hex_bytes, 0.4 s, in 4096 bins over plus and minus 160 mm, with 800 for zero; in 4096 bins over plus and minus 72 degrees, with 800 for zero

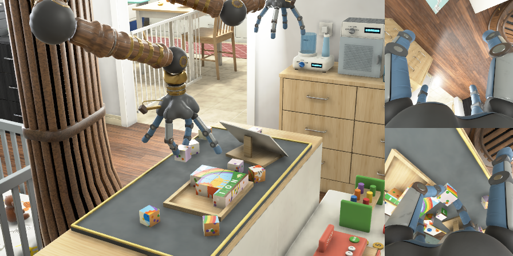R -63 682 1546, 2 100 -1, 47 0 89, 36, tips 0 -27 179, 133 0 168, 0 28 180, -132 0 168. L 384 512 2456, 0 100 0, -39 0 -92, 195, tips 0 110 179, 110 0 179, 0 -110 179, -110 0 179. Base. Camera 801, -1 37 93, 100 4 0

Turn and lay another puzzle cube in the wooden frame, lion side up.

7CF395A5B8017F381BE388008008008008008008008008008008008008008047FE800800800000800800800800800800800800800800800800800800800
